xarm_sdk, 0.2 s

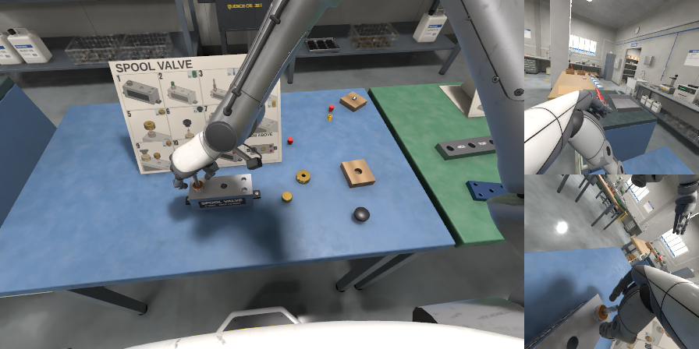R 472 122 94, 24 14 -96, -35 94 5, 27, tips 14 21 134, 17 79 136, 7 48 74, -11 44 67. L 413 515 330, 75 6 -66, -7 -98 -17, 104, tips 9 10 133, 25 -112 135, 6 -113 135, -11 -113 131. Base. Head -6 54. Camera 127 -4 578, 58 -6 -81, -10 -100 0
right.set_servo_cartesian([472.2, 122.3, 94.4, 177.0, 15.7, -160.6])
right.set_gripper_position(218)
right.move_thumb(13.6, 20.6, 134.4)
right.move_index(16.8, 79.3, 135.7)
right.move_middle(7.2, 47.6, 73.7)
right.move_ring(-10.8, 44.2, 67.0)
left.set_servo_cartesian([412.8, 514.7, 329.9, -165.1, -47.1, -15.1])
left.set_gripper_position(850)
left.move_thumb(8.8, 9.9, 133.1)
left.move_index(24.9, -112.5, 134.8)
left.move_middle(6.5, -112.5, 135.3)
left.move_ring(-11.4, -113.3, 131.3)
base.move(0.0, 0.0, 0.0)
head.move(-5.7, 54.0)

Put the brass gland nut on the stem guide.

right.set_servo_cartesian([472.0, 119.5, 127.5, 177.0, 15.7, -160.5])
right.set_gripper_position(330)
right.move_thumb(11.6, 10.6, 134.4)
right.move_index(15.8, 90.3, 135.7)
right.move_middle(6.2, 47.6, 79.7)
right.move_ring(-10.8, 43.2, 71.0)
left.set_servo_cartesian([412.3, 514.6, 330.1, -165.0, -47.1, -15.2])
base.move(0.1, 0.1, 0.0)
head.move(-5.6, 53.9)
